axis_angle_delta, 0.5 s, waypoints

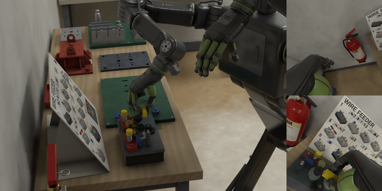R 442 -106 1008, 2 1 -100, 93 -37 1, 9, tips 16 34 124, 24 58 125, 7 58 125, -10 43 56, -22 42 51. L 403 211 1278, 0 0 -100, -100 0 0, 96, tips 15 12 123, 21 -106 124, 4 -106 125, -13 -107 122, -28 -104 102. Base. Camera 1109 1028 1766, -45 -76 -47, -85 53 -4

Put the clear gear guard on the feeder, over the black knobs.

right position: 0.0 -0.1 -1.3; gripper: 0.0; thumb: 0.2 1.3 -0.4; index: -0.2 -0.8 -0.3; middle: -0.1 -0.5 -0.2; ring: 0.0 -0.1 0.0; little: 0.0 0.0 0.0
base: 0.0 0.0 0.0
